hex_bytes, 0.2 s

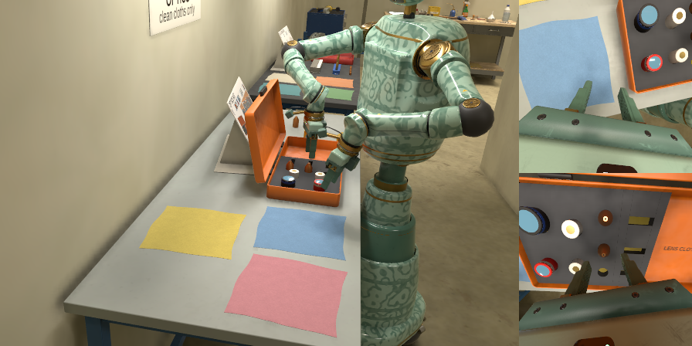R 212 619 1617, 0 100 0, -9 0 100, 54. L 241 601 1330, -28 94 20, 56 0 83, 48. Base. Camera 726, 2 40 92, 100 -5 0

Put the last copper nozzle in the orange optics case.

7D99578028008008007D6800800800800800800905800800800
